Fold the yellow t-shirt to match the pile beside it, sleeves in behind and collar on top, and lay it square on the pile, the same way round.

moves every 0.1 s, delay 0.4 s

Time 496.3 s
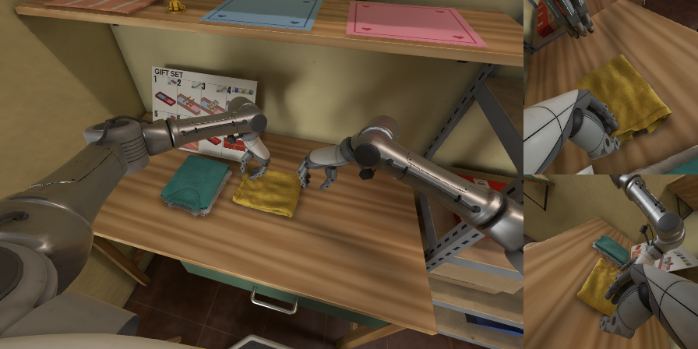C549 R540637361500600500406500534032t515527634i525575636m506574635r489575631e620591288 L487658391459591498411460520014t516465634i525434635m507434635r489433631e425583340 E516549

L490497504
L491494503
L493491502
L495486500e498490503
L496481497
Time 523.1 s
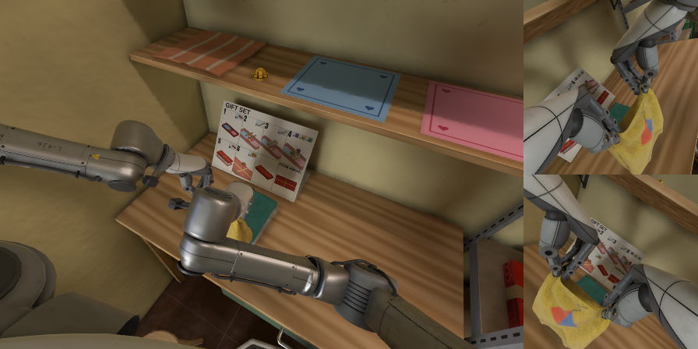C549 R483635335493599508536495593000t517541635i526554636m505556635r489551632e553624283 L458635350499600491414494449000t517458634i526446636m506444637r489449631e369540306 E516549

Rt505537482 Lt505464482
Rt505537482 Lt505464482
Rt505537481 Lt505464482
Rt505537481 Lt505464482
Rt505537481 Lt505464482
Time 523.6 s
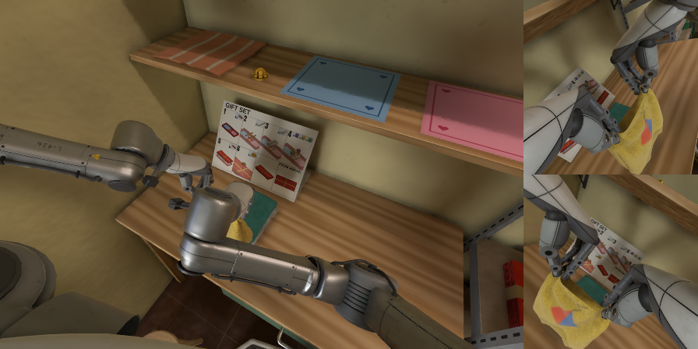C549 R483635335493599508536495593000t517541635i526554636m505556635r489551632e553624283 L458635350499600491414494449000t517458634i526446636m506444636r489449631e369540306 E516549

Rt505537482 Lt505464482
Rt505537482 Lt505464482
Rt505537481 Lt505464482
R501499498t505537481 Lt505464482
R500502496501500500500t505537481e502498502 L499502497t505464482
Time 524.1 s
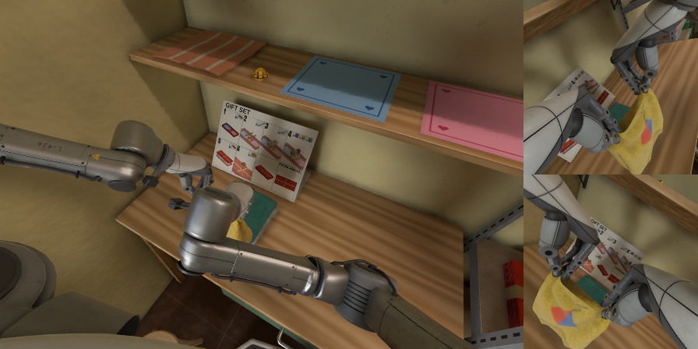C549 R483635335493599508536495593000t517541635i526554636m505556635r489551632e553624283 L458635350499600491414494449000t517458634i526446636m506444637r489449631e369540306 E516549

R499505494502500499500t505537482e504497504 L497505495t505464482
R499507494502500499500t505537482e505497505 L497507495t505464482
R500508496502500499500t505537481e505497505 L498508496t505464482
R500509498t505537481e506496505 L500509498t505464482
R501510500t505537481e507495506 L502510500t505464482
R503508502t505537482e507495507 L504509502t505464482
R505506505t505537482e508494508 L504506504t505464482
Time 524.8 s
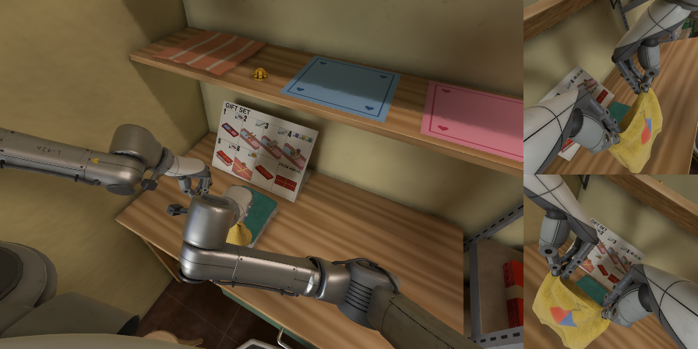C549 R483637334494599510536493593000t517541635i526554636m505556635r489551632e555624284 L457637349499600491414494449000t517458634i526446636m506444637r489449631e369541305 E516549

R506503507499500501500t505537482e508492509 L505503507499500501500t505464482
R507500509t505537481e509490510 L507500509t505464482
R508499511498500501500t505537481e510488512 L508499511498501501500t505464482
R509499513498500502500t505537481e510490511 L508499512498500502500t505464482
R509499513498500502500t505537482 L510499513498500502500t505464482
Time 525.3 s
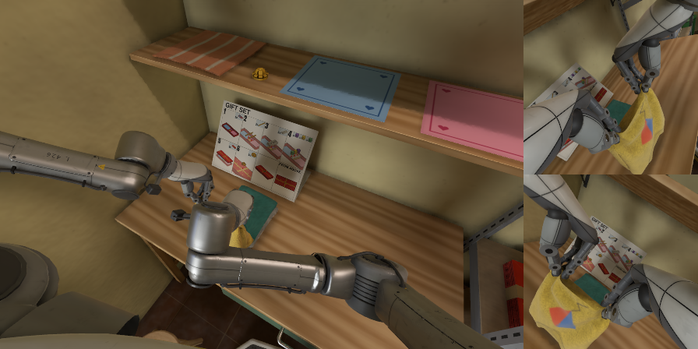C549 R483642335495599512536491593000t517541635i526554636m505556635r489551632e559622287 L457642350499600491414494449000t517458634i526446636m506444637r489449631e370545307 E516549

R509499513497500502500t505537482 L510499513498500502500t505464482
R510500513497500502500t505537481 L509500513498500501500t505464482
R509501513497500502500t505537481 L509501513498500501500t505464482
R509501513498500502500t505537481 L509502513498500502500t505464482
R510502514497500502500t505537482 L510502514t505464482
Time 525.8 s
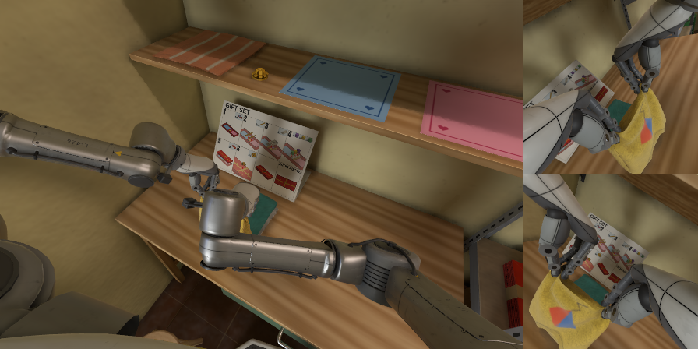C549 R486643342493599508536495593000t517541635i526554636m505556635r489551632e564617292 L461642356496599487414490450000t517458634i526446636m506444636r489449631e375545314 E516549

R511504514497500502500t505537481 L510503514499500502500t505464482
R510504514497500502500t505537481e507494504 L510504513498500501500t505464482e518500516
R510505513497500502500t505537481e507494504 L509505513498500501500t505464482
R509505513497500502500t505537481e506495504 L509505513498500502500t505464482
R509506513498500502500t505537481 L509506512498500502500t505464482
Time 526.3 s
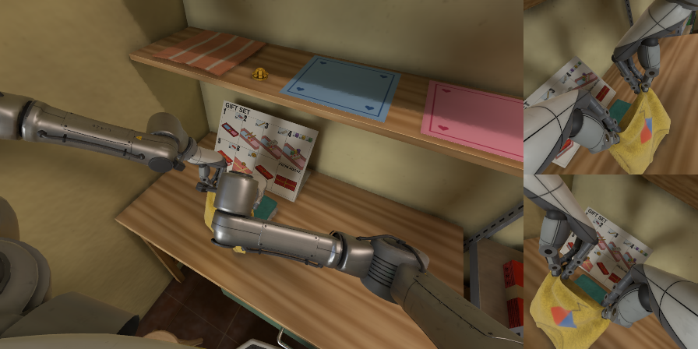C549 R491644349490599502537502593000t517541635i526554636m505556635r489551632e567616293 L465644364494598483414486450000t517458634i526446636m506444636r489449631e381545321 E516549

R509507513498500502500t505537481 L509507512498500502500t505464482
R509509512497500502500t505537481 L509509512498500502500t505464482
R509510512497500502500t505537481 L509510512498500502500t505464482
R509510512498501502500t505537481 L509510512498500502500t505464482
R509510511498501502500t505537481 L509510512t505464482
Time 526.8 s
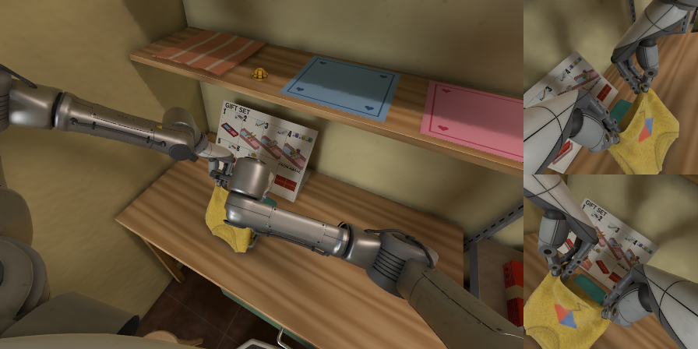C549 R495647357487599496536509593000t517541635i526554636m505555635r489551632e570614294 L469647372492597479415482451000t517458634i526446636m506444636r489449631e389546329 E516549

R508510510497500502500t505537481 L508510511498500501500t505464482
R508511510497500502500t505537481 L508511510498500501500t505464482
R508512511498500502500t505537481 L508511509498500502500t505464482
R508512510498500502500t505537481 L507512509t505464482
R507512509497500502500t505537481 L507512509499500502500t505464482
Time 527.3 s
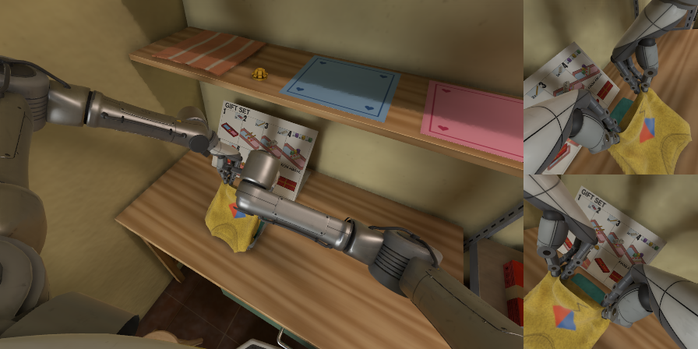C549 R499653364483598491536515592000t517541635i526554636m505555635r489551632e571613294 L473653379489596474415478452000t517458634i526446636m506444636r489449631e398551335 E516549

R507511509497500502500t505537481 L506512509t505465482
R507512509498500502500t505537481e499495504 L507512509499500501500t505465482
R507512508498500502500t505537481 L506512508498500501500t505464482
R506512507498500502500t505537481 L506513507t505464482
R506512507498500502500t505537481 L506513507499500501500t505464482
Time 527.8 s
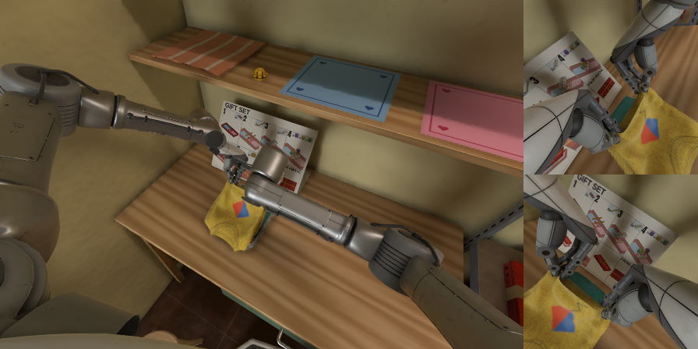C549 R502660369480597485536522591000t517541635i526554636m505555635r489551632e571613295 L476660384487595470416474453000t517458634i526446636m506444636r489449631e406557339 E516549

R506512506498500502500t505537481 L506512506499500502500t504465482
R506512506498500502500t505537481 L505511506499500502500t504465482e522512506
R505512506t505537481 L505511505499500501500t504465482
R505512506499501501500t505537481 L505511505499500501500t504465482
R505511504498501501500t505537481 L504512505499500501500t504465482
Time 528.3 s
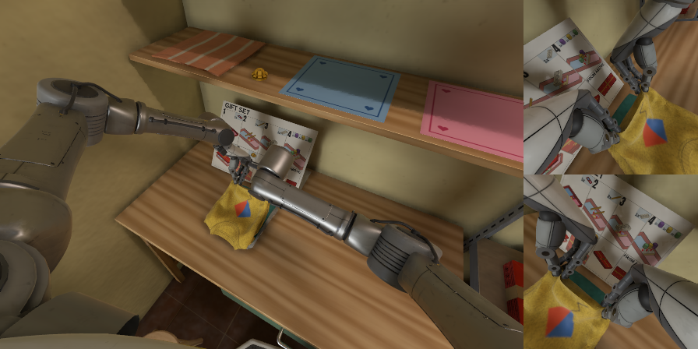C549 R505667374477595480535527590000t517541635i526554636m505555635r489551632e570612296 L479667389486593467416471454000t517458634i526446636m506444636r489449631e414564341 E516549

R504511504498500501500t505537481 L504512505499501501500t504465482
R504510503499500501500t505537481 L504510504499500501500t504465482
R504510503499500501500t505537481 L503510503t504465482
R504510503499500501500t505537481 L503509502500500501500t504465482
R503509503499500501500t505537481 L503509501t504465482
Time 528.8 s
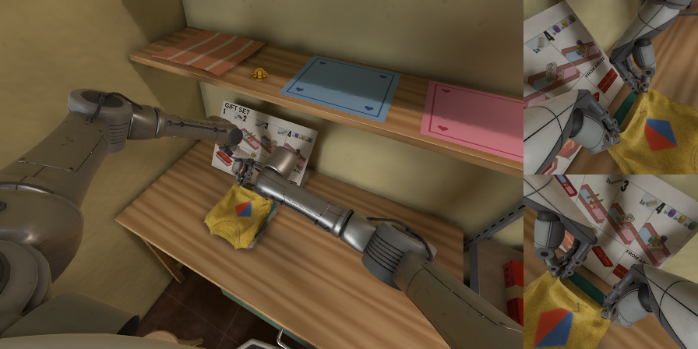C549 R507674378475594476534532588000t517541635i526554636m505555635r489551632e567611297 L481674393484592464417468455000t517458634i526446636m506444636r489449631e422570343 E516549

R502508502499500501500t505537481 L502508501500500501500t504465482
R502508501499500501500t505537481 L502508501499500501500t504465482
R502507500499500501500t505537481e494494505 L502508500t504465482
R503506500t505537481e496493506 L502507500t504465482
R503503500t505537481e496495505 Lt504465482
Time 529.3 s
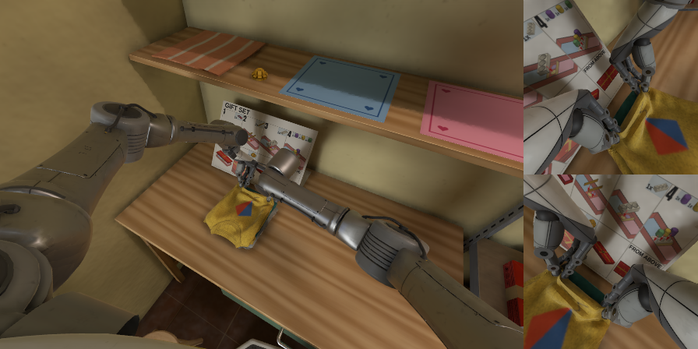C549 R508680380473593473534535588000t517541635i526554636m505555635r489551632e564610297 L482680395483591463417466456000t517458634i526446636m506444636r489449631e429576343 E516549

Rt505537481 Lt504465482
R500499498t505537481 Lt504465482
Rt505537481 Lt504465482
Rt505537481 Lt504465482
Rt505537481 Lt504465482
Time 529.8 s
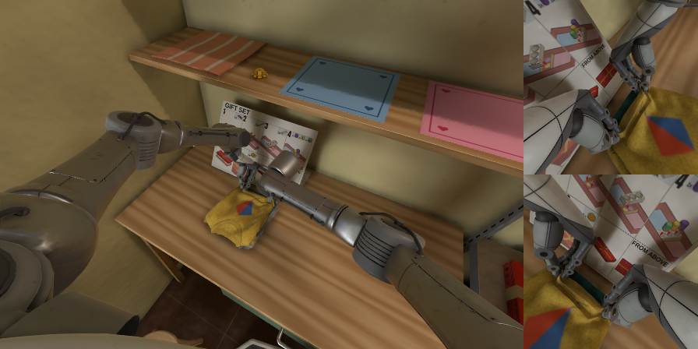C549 R509684381472592472533537587000t517541635i526554636m505555635r489551632e562608299 L483684396482591461417465456000t517458634i526446636m506444636r489449631e433581342 E516549

Rt505537481 L501499498t504465482
Rt505537481 Lt504465482e504509498
Rt505537481 Lt504465482e502513496
R501499499t505537481 L501499498t504465483
R502499499499500501500t505537481e497494505 L502499499500500501500t504465483
R503499500498500501500t505537481e498491507 L503498500499500501500t504465482
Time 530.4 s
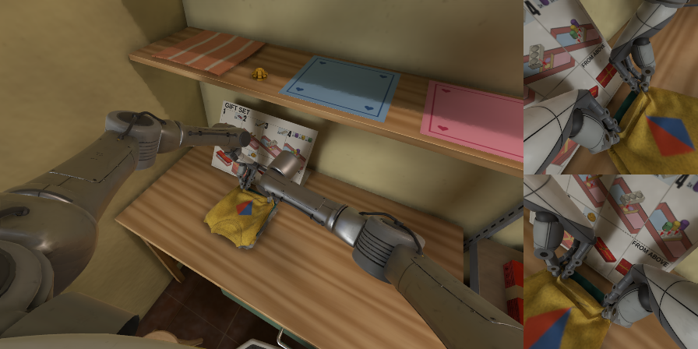C549 R509684381472592472533537587000t517541635i526554636m505555635r489551632e562609299 L483684396482591462417465456000t517458634i526446636m506444637r489449631e433581343 E516549

R505499501498500501500t505537481e498490508 L504499501498500501500t504465482
R505499502498500502500t505537481e496491507 L504499501t504465482
R505498502498500502500t505537481 L504499501499500501500t504465482
R504499501497500502500t505537481 L504499501498500502500t504465482
R504500501t505537481 L504499501t504465483
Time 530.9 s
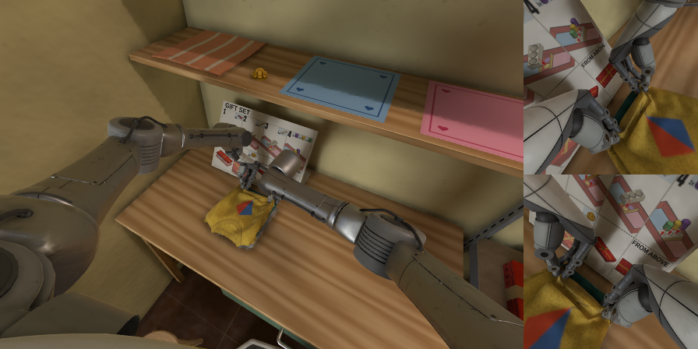C549 R509684382472591470533539586000t517541635i526554636m505555635r489551632e563607300 L483684397481590460418464456000t517458634i526446636m506444637r489449631e434583342 E516549

R505500502497499501500t505537481e490488508 L505499501498500502500t504465483
R505499502497499502500t505537481e491487509 L505499501t504465482
R505498502497500502500t505537481e489487508 L505499501498500501500t504465482
R505499501498500501500t505537481e489490506 L504499501499500501500t504465482
R505499500498500501500t505537481e488490505 L505497500t504465483e538509493
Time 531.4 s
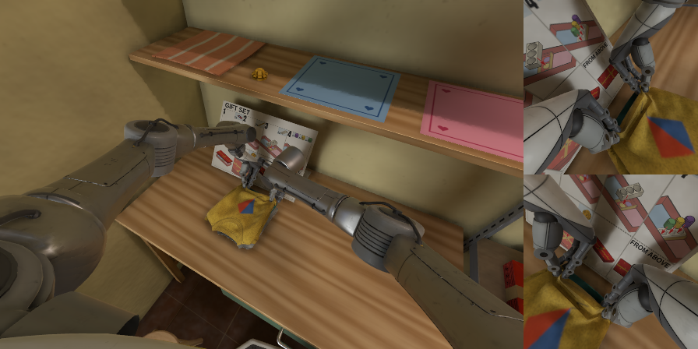C549 R511684383469589466531543584000t517541635i526554636m505555635r489551632e561604302 L485684398480588457418461458000t517458634i526446636m506444637r489449631e441585342 E516549

R504499499498500501500t505537481e487491505 L504496499500500502500t504465483e538512490
R503498499t505537481e488492504 L501499493498500502500t504465482e532512490
Rt505537481e491496502 Lt504465482
Rt505537481 L499498493t504465483
Rt505537481 Lt504465483
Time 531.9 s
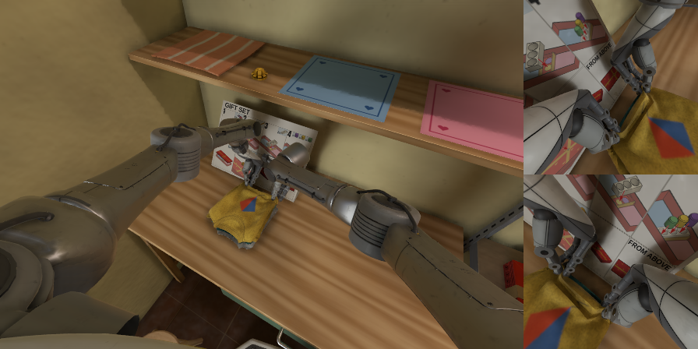C549 R513684385467586461530549582000t517541635i526554636m505555635r489551632e559599305 L487684401479587455419459459000t517458634i526446636m506444637r489449631e455588341 E516549

Rt505537481 Lt504465483
Rt505537481 Lt504465482
Rt505537481 Lt504465482
R502498496t505537481 L500496495t504465482
Rt505537481 Lt504465483
R502498496t505537481 Lt504465483
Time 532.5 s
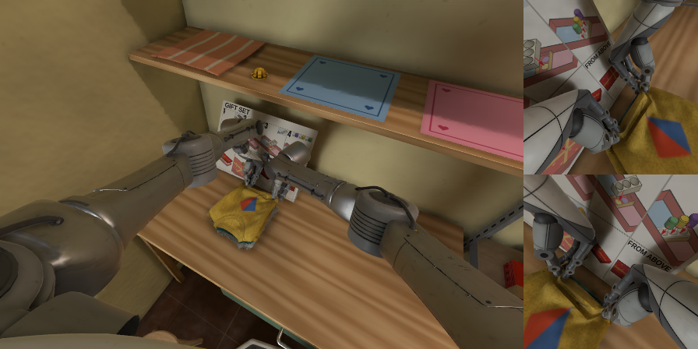C549 R513684385467586461530549582000t517541635i526554636m505555635r489551632e557597306 L487684400477585453420457459000t517458634i526446636m506444637r489449631e463591339 E516549

Rt505537481 Lt504465483
Rt505537481 Lt504465482
Rt505537481 Lt504465483
R500498497502500499500t503530487i495484493m501495497r500503500 L498498496502500499500t503472487i495515493m500509494r500496501e474506499
R499497496504500498500t501510495i498502499m501505499r500508500 L497497495505500497500t500491495i498500498m501497497r500488501e443513498
R497498495506500496500t499493499i499513500m501513500r500518500 L494496493507500496500t498508499i500487500m501488499r500484500
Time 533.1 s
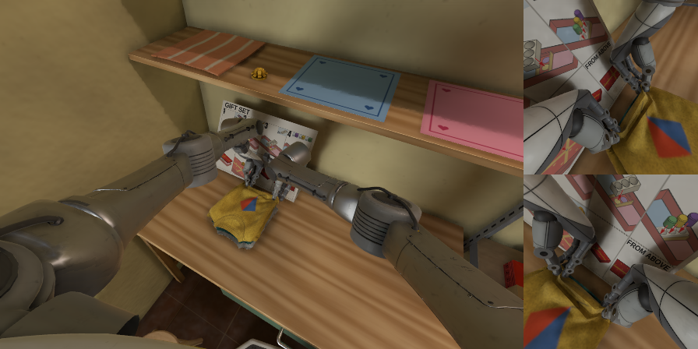C549 R513684385467586461530549582000t517541635i526554636m505555635r489551632e559598306 L487684400477586453420457459000t517458634i526445636m506444637r489449631e463591339 E516549

R496498495508500496500t498488499i499515499m500514500r500514500 L494496492508500495500t498513500i500485499m500487499r500488500
R498498496509500496500t498485501i499514499m500513501r500508499 L497497494508500494500t497515501i499485499m500488500r500491499
R501498498509500496500t499491501i500508500m500505501r500505500 L500498497509500494500t498509501i499493500m500494500r500494500
R501499499509500495500t500498500i500502500 L501498499509500494500t500502500i500499500m500499500r500496500
R500499499509500494500t500501500i500498500 L500498499510500494500t500498500i500498500m500499500
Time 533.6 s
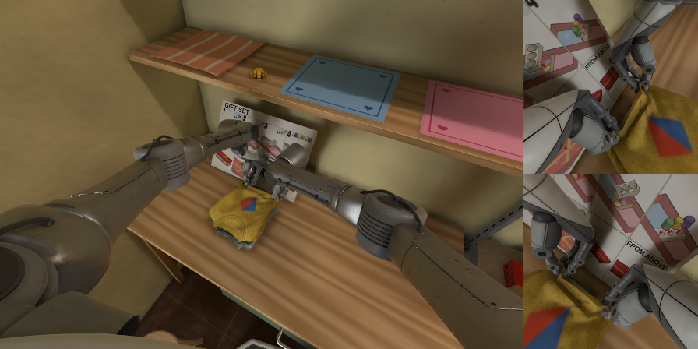C549 R513684385469589465531544584002t517542633i525560636m506561634r489559631e562599305 L486684400479589459418461457001t517457633i525441636m507439635r489439632e443595337 E516549

R500498499510500494500m500499500 L500498499510499494500t501493500i500501500m500501500r500503500
R501498500510500495500 L501498499510500493500t501490498i499503499m500502499
R503499501510500495500 L502498501510500494500t501487497i499506499m500504499
R503499503509500495500 L504499502509500495500t500492498r500502500
R504499504508500496500 L504499504508500495500t499508502i501499501m500499501r500497500
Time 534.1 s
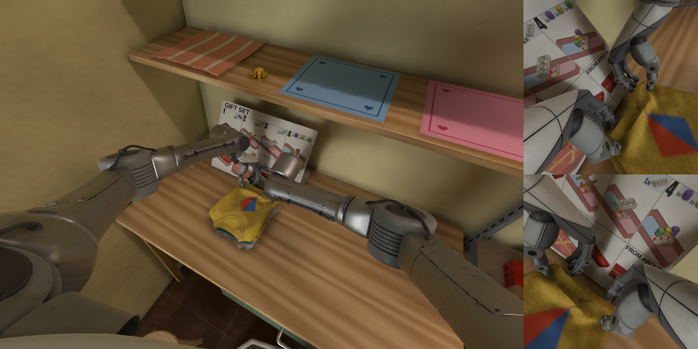C549 R512684385477595479534528590026t515529634i525572635m506572635r489570631e567603303 L486684400487595472416475453026t515471634i525428635m507428635r489429631e426598333 E516549

R504499504507500496500t500501500 L504499505507500495500i501497501m500498501
R504499504506500497500 L503498504506500496500
R503497504505500498500e496498502 L504497503504500497500
R503495503t500501500 L503494503503500499500
R504491503501500499500 L504491503
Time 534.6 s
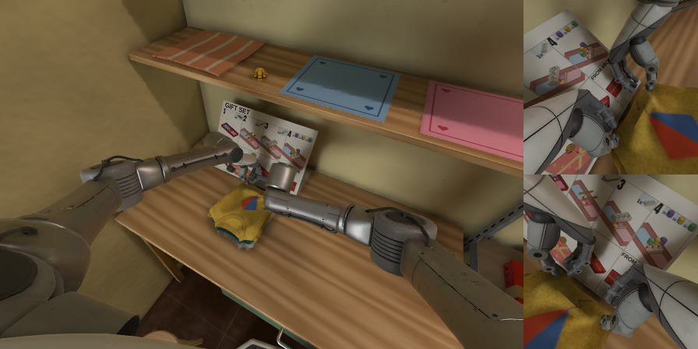C549 R514684388487599497536508593025t515530634i525571635m506571635r489571631e569606301 L487684403498599490414493449012t517459632i524432634m507431634r489432631e419602328 E516549

R503485502t500501500 L503485501
R502480500 L501480500
R502477495501495500500 L496477498500503500500
R503477490501489499500 L490476497500507500500
R505479485500486499500e530488503 L485478495500509500500
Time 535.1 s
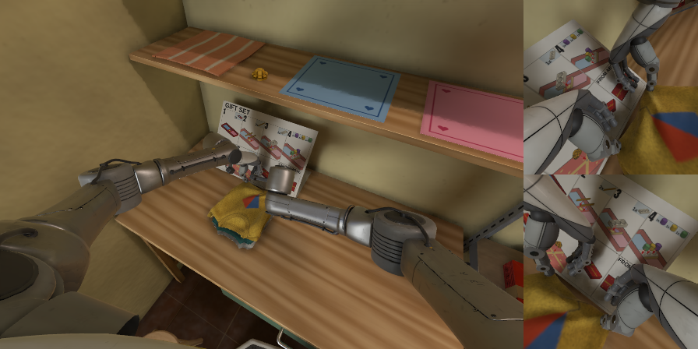C549 R515682391490599503536500593024t515530634i525571635m506571635r489571631e569605301 L489682406501600497414500449023t515469634i525430635m507429635r489429631e419602327 E516549

R506482481499485499500 L480482494500509500500
R506486478500484498500 L477486493500509500500
R505489476500484499500 L476489492500509500500
R505493474499485499500 L476492491500509500500
R505495474499486499500 L476494491500509500500
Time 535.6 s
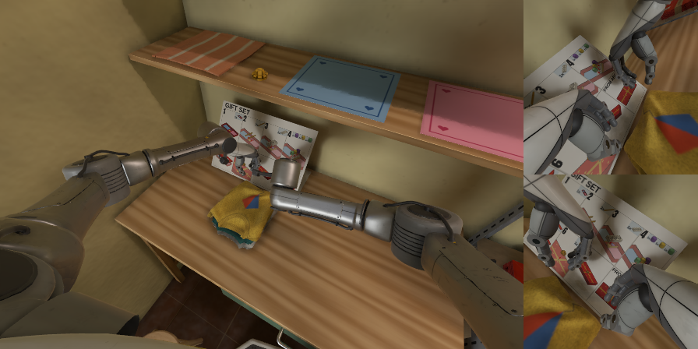C549 R516672388491600504524499597023t515531634i525571635m506571635r489571631e580601303 L485671405501600498410500456024t515469634i525430635m507429635r489429631e412597328 E516549

R504496475500486499500e522491495 L476495490500509500500e490492499
R504497475500485499500 L476496490500509500500
R504498475499486499500 L477498490500509500500
R504499476499487499500 L478499490500508500500
R503500477499487499500 L479499491500508500500
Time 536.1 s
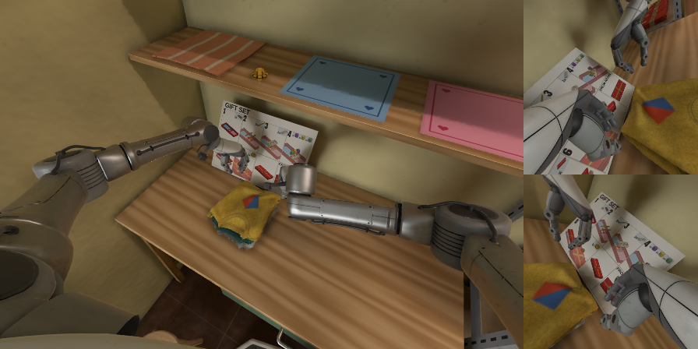C549 R519667376494600502498498600023t515531634i525571635m506571635r489571631e596597300 L473667402501600499404500471024t515469634i525430635m507429635r489429631e403592326 E516549

R502500477500487499500 L480499490500507501500
R502500478500488499500 L481500490500507501500
R502501479500488499500 L481500490500507500500
R502501480499489499500e510491499 L483500490500507500500
R501501481499489499500e509490500 L483501490499507501500
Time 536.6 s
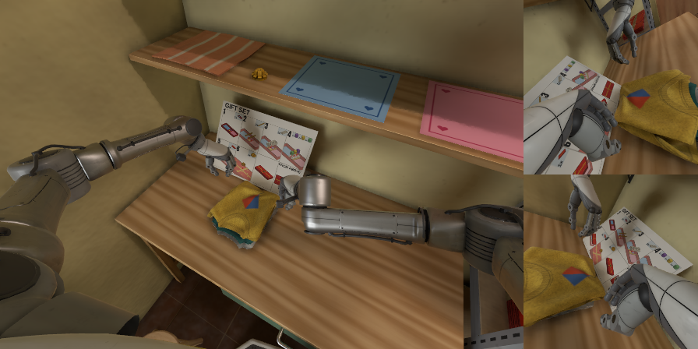C549 R521666364496600501473498596023t515531634i525571635m506571635r489571631e606594297 L461666397501600499401501487024t515469634i525430635m507429635r489429631e396590323 E516549

R500501482500490499500e507492500 L485501490500506501500
R500502482500490499500 L486501490500506500500
R500502483500491500500 L487501490500505500500
R500501484500492500500 L488501490500505500500
R500502485500492499500 L489501490500505500500
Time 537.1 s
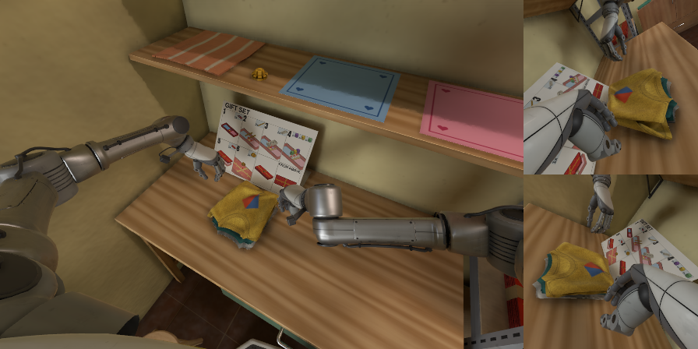C549 R522667354498600500453499588023t515531634i525571635m506571635r489571631e612590295 L451667392500600500400500499024t515469634i525430635m507429635r489429631e392588320 E516549

R499502487499492499500 L490501491500505500500
R498502488499493500500 L492501491500504500500
R498501489500494500500 L493502492500503500500
R499501492 L496501494500502501500
hold
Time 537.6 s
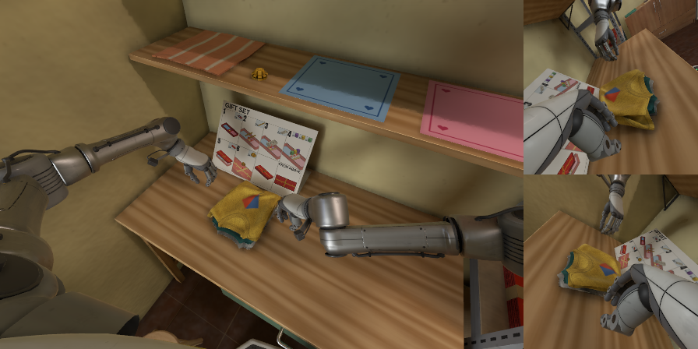C549 R522668346499600501440499580023t515531634i525571635m506571635r489571631e615589294 L445668388500600500400500509024t515469634i525430635m507429635r489429631e388588317 E516549

hold
hold
hold
L500498498
hold
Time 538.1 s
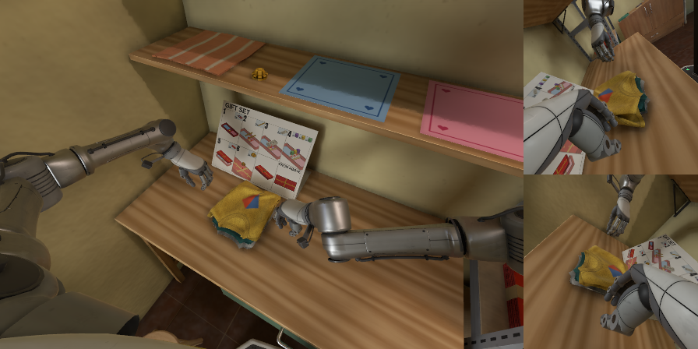C549 R521669342500600500433500575023t515531634i525571635m506571635r489571631e616588294 L442669385500600500401500514024t515469634i525430635m507429635r489429631e387588316 E516549

R500499500
hold
L501499499
hold
hold
Lt500499500i500497501
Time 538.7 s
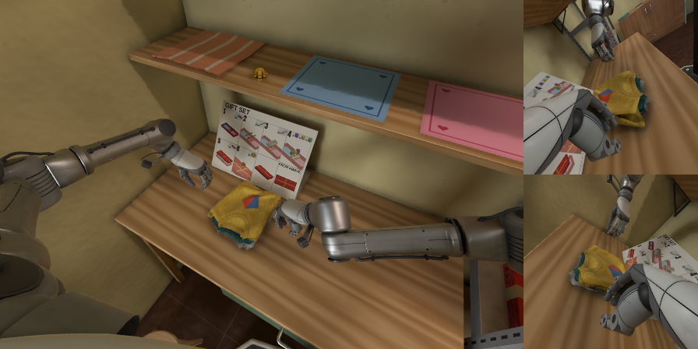C549 R521669342500600500433500575023t515531634i525571635m506571635r489571631e616588294 L441669385500600500401500514024t515469634i525430635m507429635r489429631e386588316 E516549

Lt502486499i501483502m500489503r500497501
Lt507464493i503449494m500461505r499482503
Lt512440477i504428476m499428492r496449497
Lt513439467i502440473m498420473r494433485
Lt509459473i501466476r494440476
Li500486487
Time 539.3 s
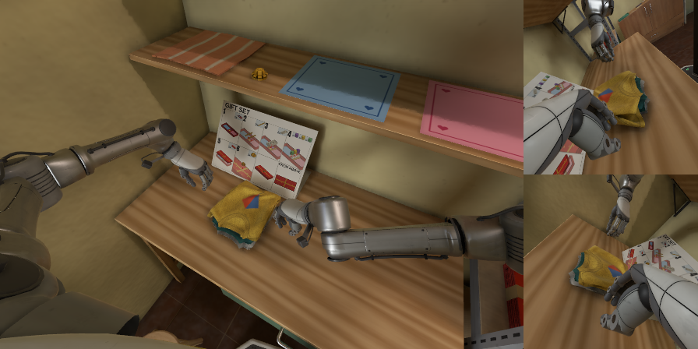C549 R521669343500600500433500575023t515531634i525571635m506571635r489571631e616588294 L441669385500600500401500514025t516463634i526419637m507423637r489427632e387588316 E516549

Li500493493m499493492r498487489
Lt501498498r499492492
R498498498501500500500t500497500i500503500m500502500r500503500 L499499498
R492496497502502501500t499494500i500506500m500506500r500506500 L497499498
R485494495504505502500t499492500i500508500m500508500r500508500 L495499497501499500500
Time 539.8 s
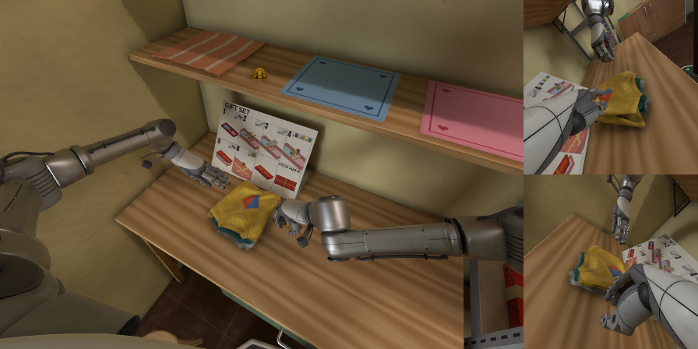C549 R521669343500600500433500575023t515531634i525571635m506571635r489571631e616588294 L441669385500600500401500514039t530397603i529347607m505337613r482350612e387588316 E516549

R481492495506506502500m500506500 L493499497502499500500
R478491495507507502500e486520497 L491499497502499500500
R475491495507508502500 L491500496502498499500
R473490496508509503500 L490501496502498499500
R472490497508509503500 L489501496502498500500
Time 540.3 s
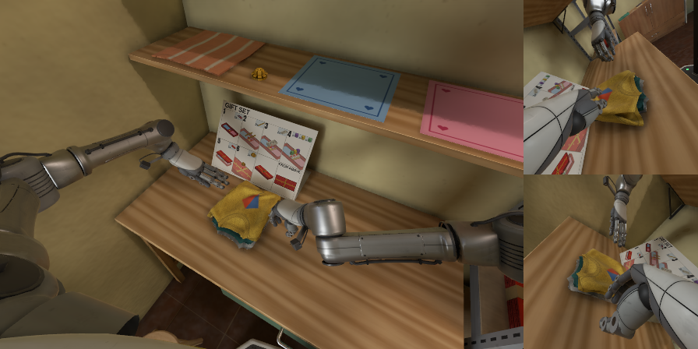C549 R516668342498600504437496577036t514525634i525577635m506577635r489578631e614591293 L440669384500600501401500513040t530395601i529345605m504335610r481344606e386587315 E516549

R470490498509509503500 L489500496502498500500e494496497
R468491499509510503500 L489500496502498500500
R467491500509511503500e463524498 L488499496502498500500
R467492502510511503500e461520499 L488500496502498500500
R467492504510510503500e459519499 L488501496502498500500
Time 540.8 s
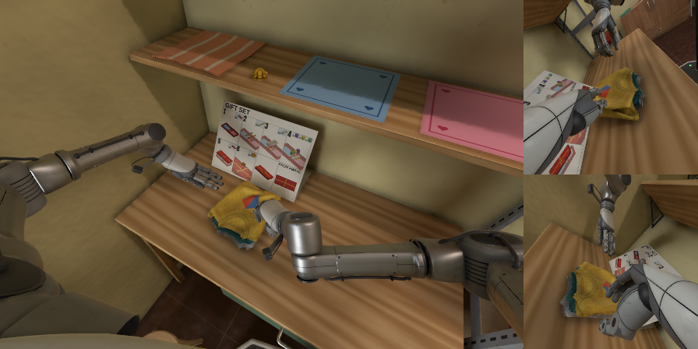C549 R503663341495598517450483585040t514523634i525579635m506579635r489579631e605604291 L434670383500600504401500510040t530395601i529345605m504335610r481344606e382587311 E516549

R467493505510510503500e457518498 L488501496502498500500
R467493506509510504500e456515497 L488499496503498500500
R469494507509510504500e456511497 L488500496503498500500
R470495508509510503500e457508498 L489500496502498500500
R472497508509509503500e459503500 L489500495502498500500
